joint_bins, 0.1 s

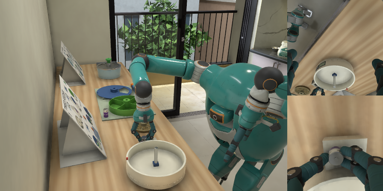R joints 119 55 -84 101 101 -84 -92, 498 -91 59, -2 -1 -100, -96 29 2, 17, tips 0 -18 146, 12 17 147, -12 16 147. L joints 148 110 -94 123 -59 91 73, 383 308 223, 11 -20 -97, 89 46 1, 126, tips 0 75 145, 12 -74 147, -12 -74 147. Torso joints 383. Base. Camera 948 767 675, -43 -82 -39, -89 46 1

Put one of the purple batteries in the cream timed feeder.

128 128 128 128 128 128 128 41 128 127 128 128 129 128 128 129 128 128 128 128 128 128 128 128 255 128 128 128 128 128 128 128 128 128 128 128 128 128
